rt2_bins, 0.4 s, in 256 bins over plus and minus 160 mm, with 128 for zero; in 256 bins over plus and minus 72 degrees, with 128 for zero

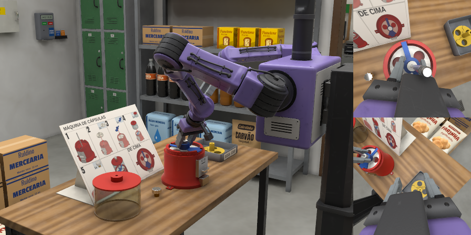R 552 -265 1046, 36 45 -82, 78 -63 0, 60. L 479 14 916, 51 -27 -82, -46 -89 0, 41. Base. Camera -351 1366 1420, 52 -82 -25, -84 -54 0

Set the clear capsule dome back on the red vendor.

0 128 128 128 128 128 128 93 128 128 128 128 128 128 68 128 128 128
